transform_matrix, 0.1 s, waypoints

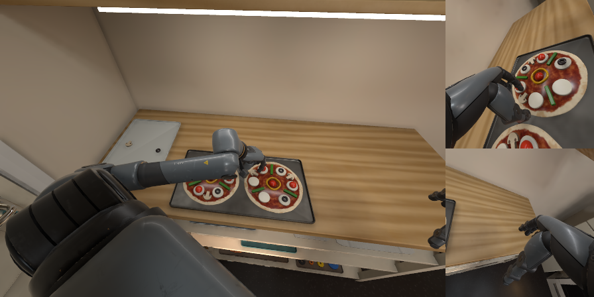R 488 -224 1094, 0 0 -100, 99 -12 0, 96, tips 17 -13 122, 29 106 123, 6 107 125, -18 107 121. L 470 190 916, 1 -1 -100, -93 35 -1, 29, tips 17 -15 123, 26 -77 125, 6 -44 74, -13 -41 66. Base. Head 38 48. Camera 113 48 1451, 53 41 -74, 62 -79 0
right matrix: 0.123 0.992 -0.003 0.488 0.992 -0.123 0.004 -0.224 0.003 -0.004 -1.000 1.094; gripper: 0.096; thumb: 0.017 -0.013 0.122; index: 0.029 0.106 0.123; middle: 0.006 0.107 0.125; ring: -0.018 0.107 0.121
left matrix: -0.355 -0.935 0.007 0.470 -0.935 0.355 -0.013 0.190 0.010 -0.011 -1.000 0.916; gripper: 0.029; thumb: 0.017 -0.015 0.123; index: 0.026 -0.077 0.125; middle: 0.006 -0.044 0.074; ring: -0.013 -0.041 0.066
base: 0.000 0.000 0.000
head: 0.663 0.836

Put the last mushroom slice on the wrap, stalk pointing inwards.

right matrix: 0.107 0.994 0.000 0.488 0.994 -0.107 0.005 -0.224 0.005 -0.001 -1.000 1.094
left matrix: -0.192 -0.981 0.003 0.486 -0.981 0.192 -0.013 0.281 0.012 -0.006 -1.000 0.922; gripper: 0.030; thumb: 0.016 -0.015 0.123; index: 0.026 -0.078 0.125; middle: 0.006 -0.044 0.075
head: 0.651 0.838
